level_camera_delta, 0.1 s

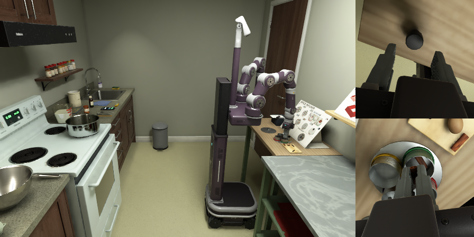R 864 756 1604, 0 100 0, -71 0 -70, 9. L 759 724 2051, 0 100 0, 25 0 -97, 54. Base. Camera 808, 0 35 94, 100 0 0

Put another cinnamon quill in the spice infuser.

R500507500500500500497 L500500500 B500500500
